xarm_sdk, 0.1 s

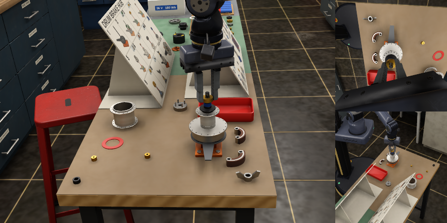R 436 -269 143, 1 -1 -100, 100 2 1, 24. Camera 682 545 573, -16 -86 -48, -97 22 -7
arm.set_servo_cartesian([436.3, -268.7, 142.8, 179.5, 0.5, 91.3])
arm.set_gripper_position(185)

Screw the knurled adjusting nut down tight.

arm.set_servo_cartesian([435.8, -268.2, 142.3, 179.4, 0.1, 63.6])
arm.set_gripper_position(0)
